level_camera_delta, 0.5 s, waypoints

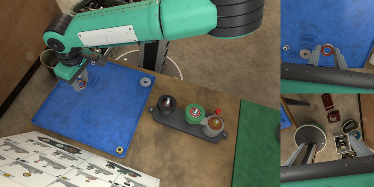R -435 312 690, 1 100 0, -90 0 44, 110. L -173 551 374, -1 100 0, -44 0 -90, 34. Camera 1472, 3 85 52, 100 -4 0

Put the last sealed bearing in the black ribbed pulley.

R500500500 L680444454500500499466
